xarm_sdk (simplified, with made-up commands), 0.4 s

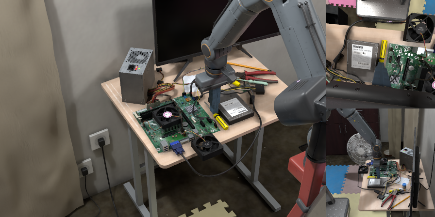R 627 22 27, 1 0 -100, 5 100 0, 0. Camera -564 814 1312, 67 -33 -67, -48 -88 -4
arm.set_servo_cartesian([627.2, 22.1, 26.9, -179.8, 0.6, 177.0])
arm.set_gripper_position(0)

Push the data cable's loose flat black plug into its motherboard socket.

arm.set_servo_cartesian([629.8, 22.6, 48.2, -179.8, 0.5, 176.9])
arm.set_gripper_position(9)
